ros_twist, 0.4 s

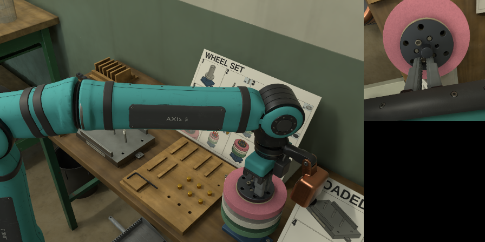R 361 -535 1007, 0 0 -100, 95 -32 0, 9. Base. Camera -211 -608 1644, 70 34 -62, 44 -90 0

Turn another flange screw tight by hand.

twist: {linear: {x: -0.007, y: 0.009, z: 0.002}, angular: {x: -0.01, y: -0.02, z: -2.02}}
gripper: {position: 0.006}
cmd_vel: {linear: {x: 0.000, y: 0.000}, angular: {z: 0.000}}
